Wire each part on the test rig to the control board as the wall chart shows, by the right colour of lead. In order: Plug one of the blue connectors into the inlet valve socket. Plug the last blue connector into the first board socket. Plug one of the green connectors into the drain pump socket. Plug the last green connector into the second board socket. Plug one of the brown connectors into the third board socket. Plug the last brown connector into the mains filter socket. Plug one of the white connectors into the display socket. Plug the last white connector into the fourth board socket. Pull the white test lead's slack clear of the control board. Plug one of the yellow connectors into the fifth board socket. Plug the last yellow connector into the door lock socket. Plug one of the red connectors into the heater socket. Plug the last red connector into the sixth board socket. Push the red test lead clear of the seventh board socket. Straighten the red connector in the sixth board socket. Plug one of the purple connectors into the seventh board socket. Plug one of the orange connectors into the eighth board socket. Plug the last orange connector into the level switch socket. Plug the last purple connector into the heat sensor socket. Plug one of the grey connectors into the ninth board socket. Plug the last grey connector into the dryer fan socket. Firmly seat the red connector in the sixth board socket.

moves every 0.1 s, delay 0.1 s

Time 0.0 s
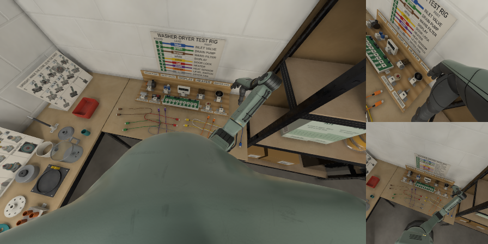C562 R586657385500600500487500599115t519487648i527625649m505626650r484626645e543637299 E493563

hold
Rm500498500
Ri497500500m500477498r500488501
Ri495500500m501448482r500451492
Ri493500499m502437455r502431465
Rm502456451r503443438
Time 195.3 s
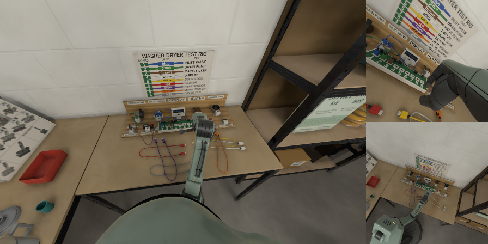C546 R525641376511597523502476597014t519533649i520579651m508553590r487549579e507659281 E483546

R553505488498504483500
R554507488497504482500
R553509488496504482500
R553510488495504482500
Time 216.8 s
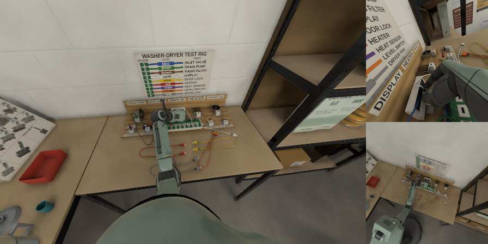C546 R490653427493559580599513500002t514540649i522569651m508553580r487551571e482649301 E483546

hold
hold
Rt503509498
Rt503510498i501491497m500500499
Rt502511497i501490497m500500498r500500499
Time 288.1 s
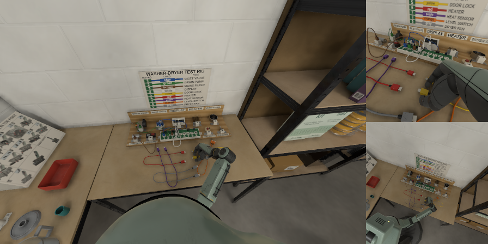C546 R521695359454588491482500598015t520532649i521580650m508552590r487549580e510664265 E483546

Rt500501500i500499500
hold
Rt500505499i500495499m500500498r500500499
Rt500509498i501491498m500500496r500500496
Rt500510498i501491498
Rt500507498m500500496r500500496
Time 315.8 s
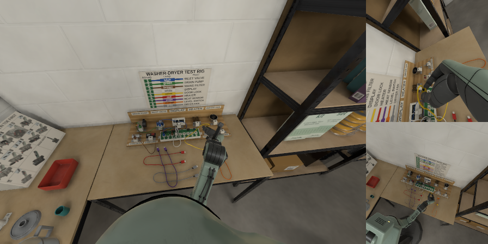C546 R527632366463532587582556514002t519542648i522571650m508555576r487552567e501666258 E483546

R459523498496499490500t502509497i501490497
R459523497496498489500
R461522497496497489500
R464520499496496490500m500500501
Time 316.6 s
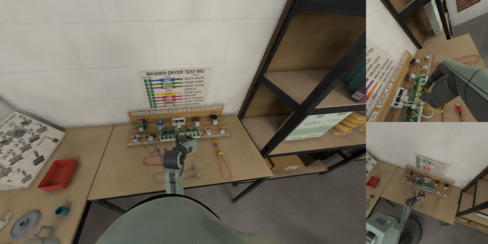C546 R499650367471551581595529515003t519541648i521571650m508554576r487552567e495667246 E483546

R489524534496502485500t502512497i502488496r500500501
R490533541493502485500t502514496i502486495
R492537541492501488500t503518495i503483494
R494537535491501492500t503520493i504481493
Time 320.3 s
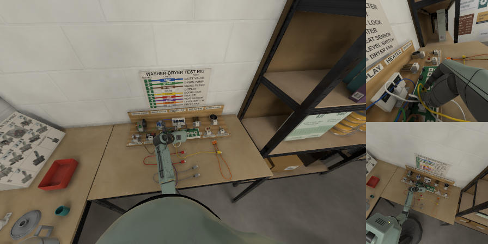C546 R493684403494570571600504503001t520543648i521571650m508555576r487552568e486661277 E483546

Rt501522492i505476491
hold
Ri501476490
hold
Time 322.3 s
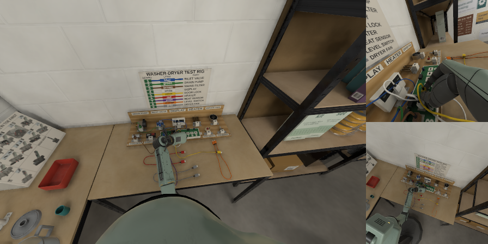C545 R493686404496566575600502503001t521543648i521571650m508555576r487552568e487662275 E483546

R499502500
R499500500
R499498500
hold
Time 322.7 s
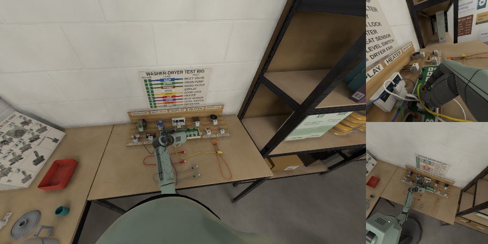C546 R493686403496568574600502503001t519543648i521571650m508555576r487552568e486662275 E483546

hold
hold
R499501500
R500504500t503523492
Rt502517494i503481493m500500502r500499502
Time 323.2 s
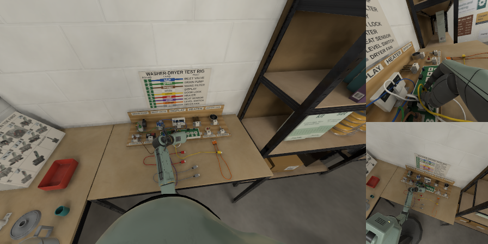C546 R492686403496567574600502503001t519543648i521572650m508555576r487552568e486662275 E483546

Rt501505499i501493498m500498508r500497508
R500503500499498500500t500495501i499503500m500499508r500498507
R501503500499497500500t500493501i499504500r500499507
R502502500499497500500t500493501i500504500m500500503r500499506
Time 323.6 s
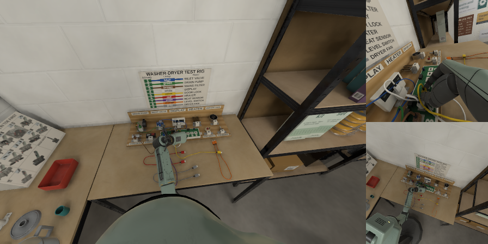C546 R493686403495567574600503505003t520542648i521574650m508553583r487550575e487662274 E483546

R502500500500497499500t499493501i500502500m500500503r500499504
Rt499493500
Rm499500503
Rt499494501
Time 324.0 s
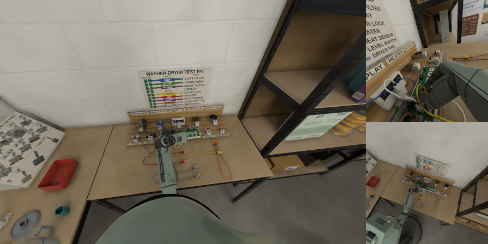C546 R493686403493568573600502508008t520538648i521576650m508553587r487548579e488663273 E483546

Ri500499500m500500502
R499499499t499494501
R502490493t499494501
R506480485499499499500t499495501
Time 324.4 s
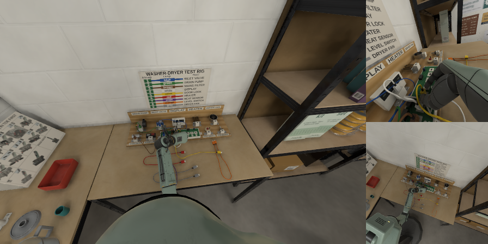C546 R494684401493568573600502508011t519535648i521576650m508553589r487548579e488663272 E483546

R516474478494495494500t499497501
R526473475488491488500t500503500
R531477477485488484500t501504499
R533485482484486482500t501504499
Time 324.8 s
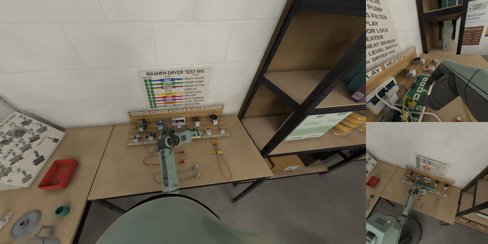C546 R504674391496579562597488521011t519534649i521576650m508553589r487548579e491665267 E483546

R533489484483485481500t500499500i499504500
R533492485482486481500t500497500
R533494486482486481500
R534497488482485481500
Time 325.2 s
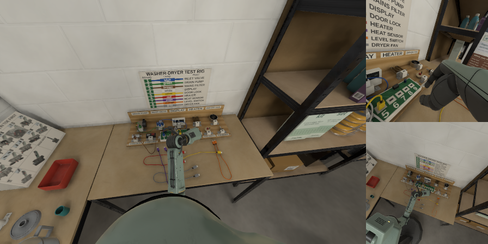C546 R519670383509592539583472547014t519533649i520579650m508553589r487548579e494665266 E483546

R534499488481484481500
R535501488480484480500
R535503488480484479500
R536506488479483479500
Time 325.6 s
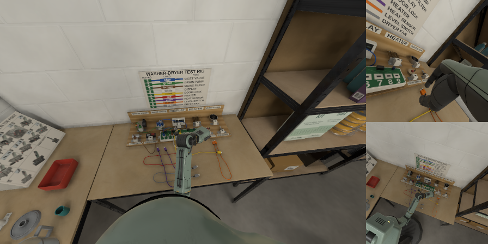C546 R535671377531594516559468575015t519533648i520579650m508553589r487548579e497665266 E483546

R536508488478483479500
R536512488477483478500
R534516489477482478500
R529520490479484481500
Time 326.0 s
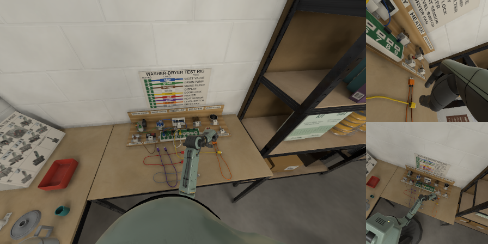C546 R552675371558581497527484595015t519533648i520579650m508553589r487548579e499665265 E483546

R523522492483487485500
R515520495489491490500
R507516497496496495500
R502511499
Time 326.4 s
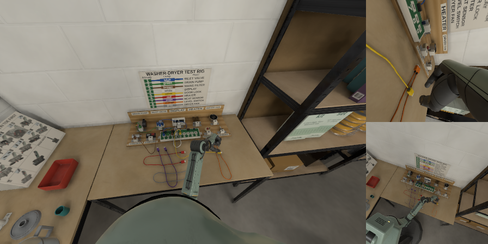C546 R560684369571570492512499599015t519533648i520579650m508553589r487548579e500665262 E483546

hold
hold
hold
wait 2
R501509499500499500500
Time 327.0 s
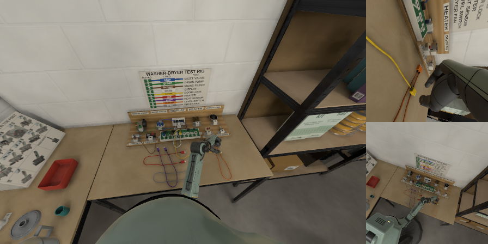C546 R560685369571570493512498599015t519533648i520579650m508553589r487548579e499665262 E483546

R503517499500498500500
R504520499
R504518499
R503514499
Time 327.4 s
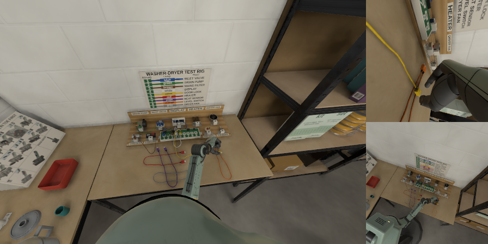C546 R562692368572570494511498599015t519533648i520579650m508553589r487548579e499666260 E483546

R501509500
R500505500
hold
hold
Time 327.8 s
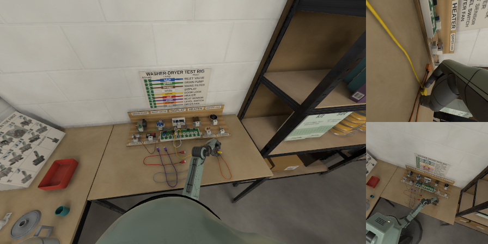C546 R562695368572570494511498599015t519533648i520579650m508553589r487548579e499666259 E483546

Rt500502500i500498500
Rt500504499i500497499m500499500
Rt501510498i502490498m500499498r500500498
Rt500501500i500499500m500500501r500500501
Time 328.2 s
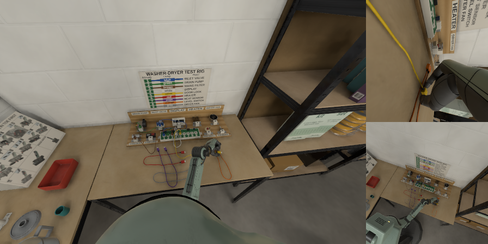C546 R562695368572570494511498599007t520537648i521575649m508552589r487549579e499666259 E483546

Rt501506499i501494499m500500499r500500499
Rt499496501i499504501m500500501r500500501
Rt499497501i499502501
Rt500501500i500499500
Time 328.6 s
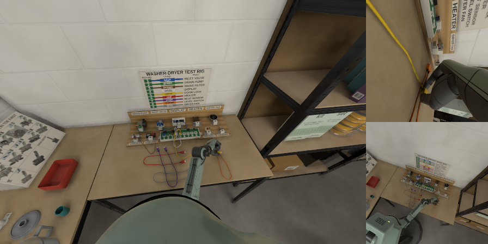C546 R562695368572570494511498599008t519537648i521575650m508552589r487548579e499666259 E483546

Rt501513497i502487496m500500497r500500497
Rt500500501i500499500m500500501r500500501
Rt500499500i500501500r500500501
Rt501509498i501492498m500500499r500500499
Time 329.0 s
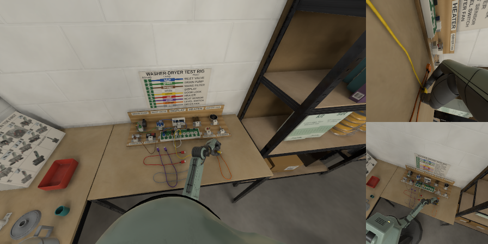C546 R562695368572570494510498599005t520539648i521573649m508552589r487548580e499666259 E483546

Rt502520493i503481493m500499496r500500496
Rt502523492i504478492
Rm500500496r500500496
Rm500500496r500500497
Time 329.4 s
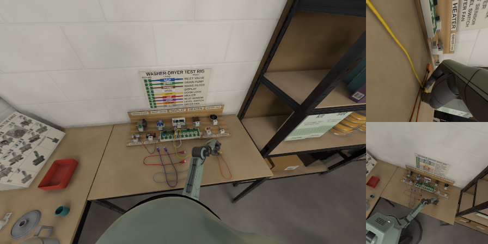C546 R562695368572570494510498599000t519542648i522570649m508552585r487548575e499666259 E483546

Rm500500496r500500497
Rm500500496r500501497
hold
R499498500t504521492m500500496r500501497
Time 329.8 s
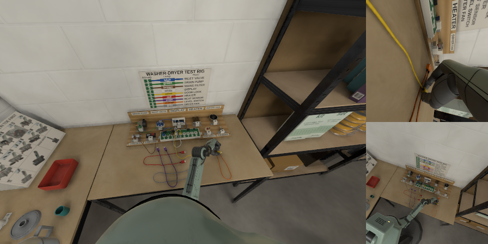C546 R562695368572570494510498599000t519542648i522570649m508552580r487549571e499666259 E483546

R493489498
R485480496m500501498r500501497
R470477493501501501500
R455478490502502502500m500502499r500502499
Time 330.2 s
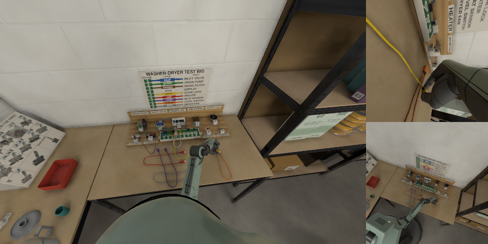C546 R555688366571570494511497599000t519542647i522571649m508553577r487550568e498666257 E483546

R447481488503504504500
R445485487505506506500
R445488488506506507500
R445491488507507508500
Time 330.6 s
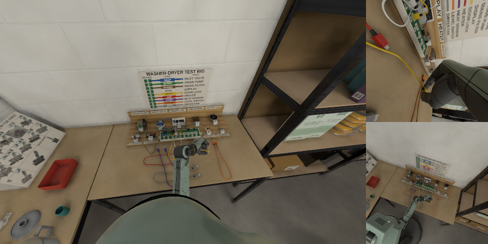C546 R531681361565576495518491598001t519542647i522571649m508554576r487552568e495667252 E483546

R444493488507508508500
R443493487507508509500
R443494488508508509500
R443495488508508509500
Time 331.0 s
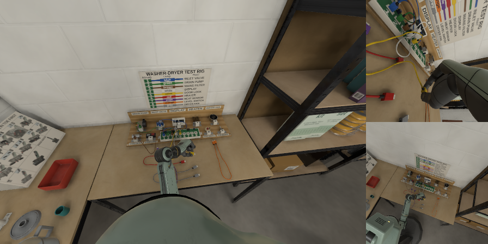C546 R506679355555583499530482593001t519542647i522571649m508554576r487552568e493667251 E483546

R443495489509509510500t505521493
R443495490510510512500
R443496491510511512500
R443497492511511513500
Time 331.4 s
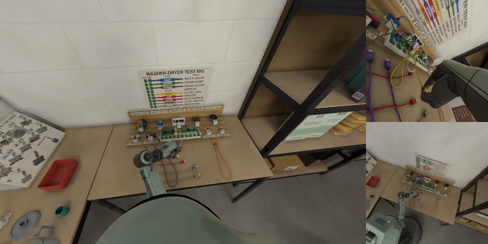C546 R481677351542591505547474584001t520542648i522571649m508554576r487552568e489666254 E483546

R443497494512512515500
R444498495514514516500
R445498499516515517500
R448498503517516518500
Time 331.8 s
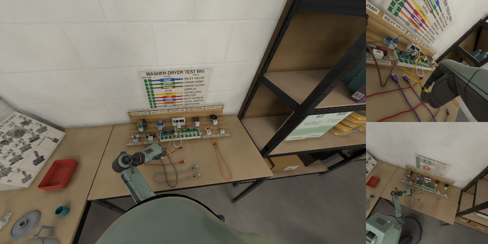C546 R455676349523595520568470566001t520542648i522571649m508554576r487552568e480665259 E483546

R455499509517517520500
R463500514518518521500
R472501522520518521500
R480502529520518521500
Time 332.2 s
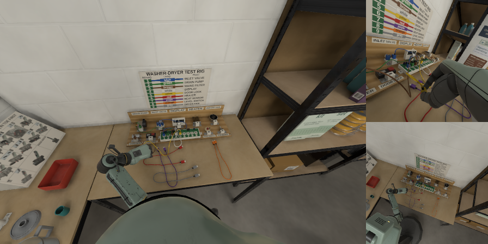C546 R438676356503590544591479537001t521542648i522571649m508554576r487552568e471662264 E483546

R488503537520518521500
R496505545520518520500
R502507545517515518500
R504508538513511513500t502523492i503477491
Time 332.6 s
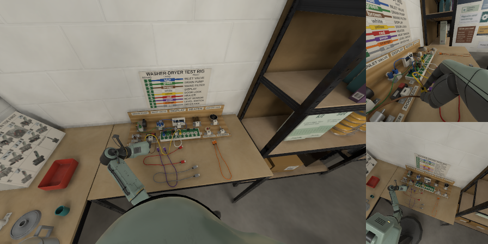C546 R435677376494573568600501508001t521542648i522571649m508554576r487552568e467659272 E483546

R504507528508507508500
R503507518
R501505509
R500502503
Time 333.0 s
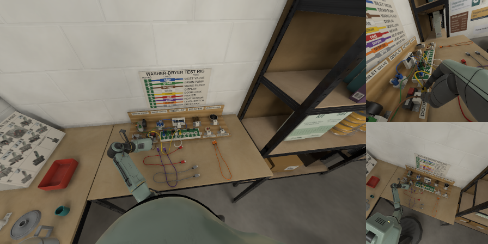C546 R436680385493568573600508502001t519542648i521571649m509554576r487552568e465657277 E483546

hold
hold
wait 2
R499500506501500499500
R499500512
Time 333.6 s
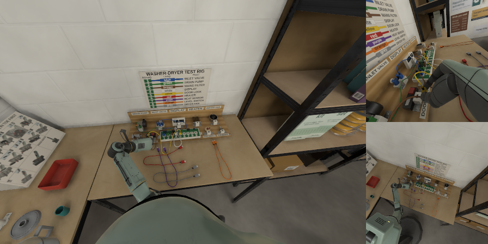C546 R435680385493568573600508502001t519542648i521571649m509554576r487552568e465657277 E483546

R498501515501500498500
R498502516502499497500
R498503514502499497500
R499504509501500498500
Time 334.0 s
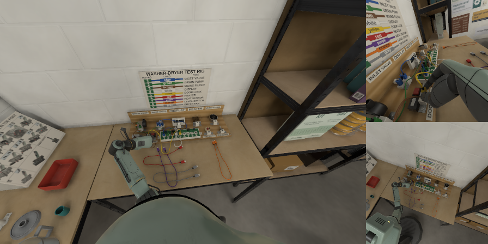C546 R435681392495566575600504503001t519542648i521571649m509554576r487552568e462654281 E483546

R500505505
R500505503
R500505501
R500504500
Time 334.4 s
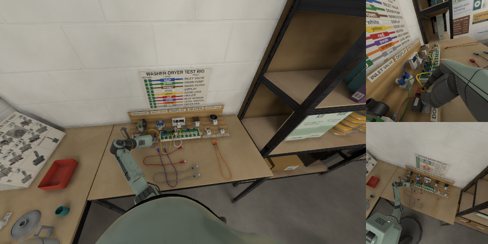C546 R435683394496566575600503503001t519542648i521571649m509554576r487552568e462653282 E483546

R500505499
R500504499
R500504500
R500505501
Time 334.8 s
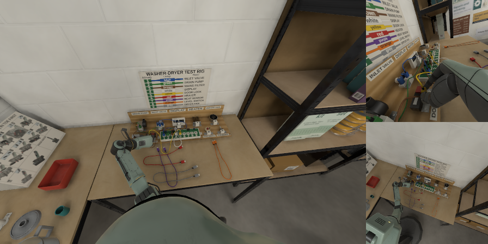C546 R434684394496566575600503503001t520542648i521571649m509554576r487552568e462654282 E483546

hold
hold
hold
hold
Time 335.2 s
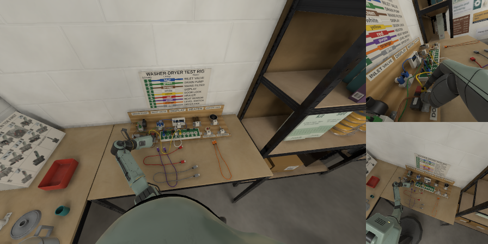C546 R434685394496565576600503503001t520542648i521571649m509554576r487552568e462654283 E483546

hold
R500504500500497499500
R500504500500495498500
R500505500
R500506501
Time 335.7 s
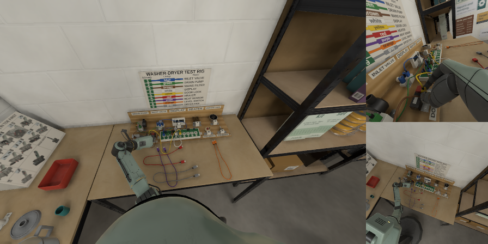C545 R434685394494565576600501507001t520542648i521571649m509554576r487552568e463655281 E483546

R500509501
R500510501
R500511501
R500512501
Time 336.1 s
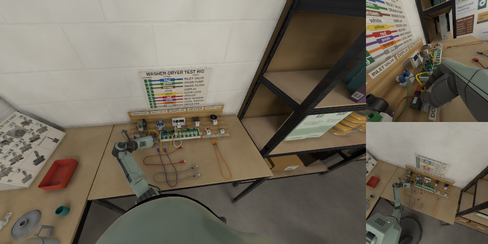C545 R434686395494565576600501507001t521542648i521571649m509554576r487552568e463655282 E483546

R499513502
R499510502
R500510501
hold
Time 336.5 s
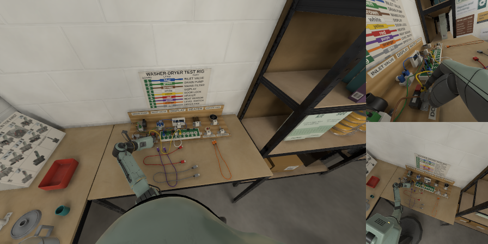C545 R434687395494564576600501507001t521542648i521571649m509554576r487552568e463655282 E483546

R500506501
R500501500
R500499501
R500498500
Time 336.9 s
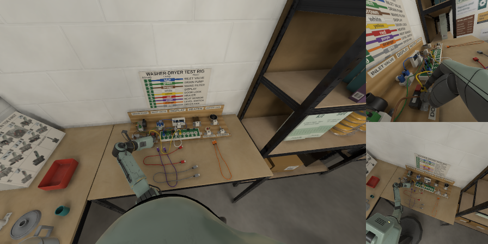C546 R435686394494565575600501507001t520542648i521571649m509554576r487552568e463655281 E483546

R500498500
hold
hold
R500501500
R500503500
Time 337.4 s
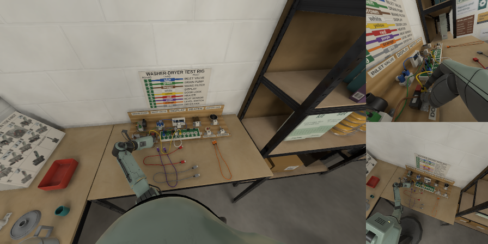C546 R435686394494566575600501507001t520542648i521571650m509554576r487552568e463655281 E483546

R500504500t501517494i503482494m500500502r500499502
Rt500505498i501494498m500497505r500499506
R500503500t499495500i499504500m499498510r500496509
Rt499494501i499505501m499499506r500497508
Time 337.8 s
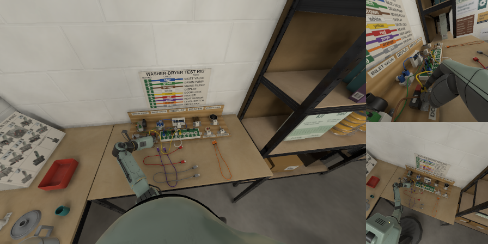C546 R434686394494565576600501507002t520541648i521572650m509552580r487551572e463655281 E483546

Rt499494501m500500504r500499506
Ri500502500m500500503
R500499499t499496501
R500498499i500499500m500500503
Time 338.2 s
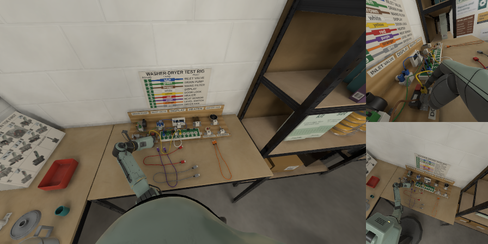C546 R434687394494565575600501507009t520536649i521576650m508551586r487549579e463655281 E483546

Rm500501502
Rt500501500i500499500m500501502
Rt500502500
hold
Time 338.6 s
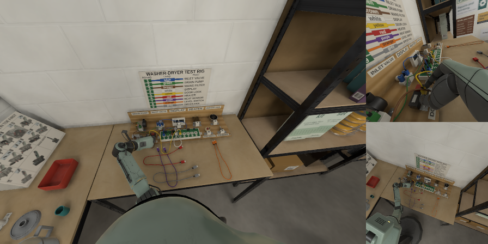C546 R435687394494566575600501507010t519535649i521576650m508552589r487549580e463655281 E483546

hold
R502490492
R506480484499499498500t500501499
R514475477495494493500
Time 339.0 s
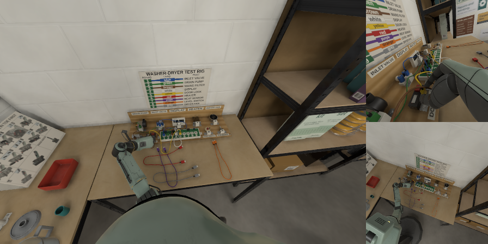C546 R435684391494566575600501508009t519536649i521576650m508552589r487549580e465656278 E483546

R521474472491490487500
R526479473488487484500
R527485477487485481500
R528489480486483480500t500496500i499503500
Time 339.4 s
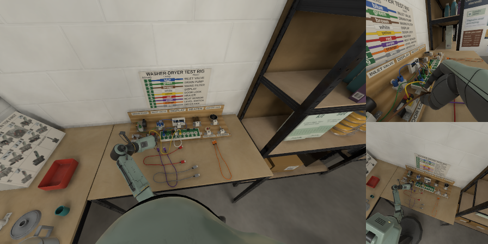C546 R445674380496577564595484525008t519537648i521576650m508552589r487549580e474662269 E483546

R528492481485483479500i499504500
R528494481485482478500
R529497481485482478500
R529499482484482477500
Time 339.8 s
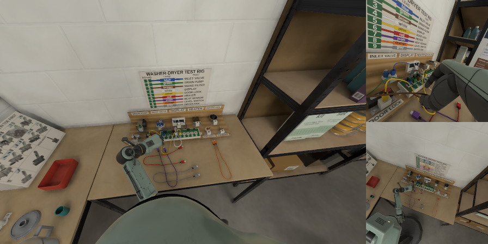C546 R457671370508589545576465555014t519533648i520579650m508552590r487549580e482665261 E483546

R529500483483481477500
R529502482483481477500
R530504482483481476500
R529506483483480476500
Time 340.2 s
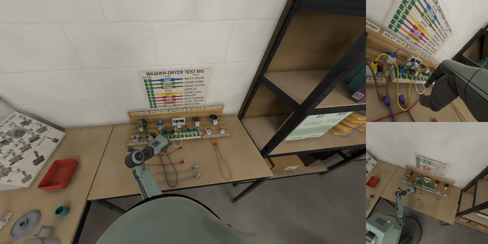C546 R471672362530591527542462582014t519533648i520579650m508552590r487549580e489667253 E483546

R528508483483480476500
R527511483483481477500
R526514484483481477500
R525517486484481478500
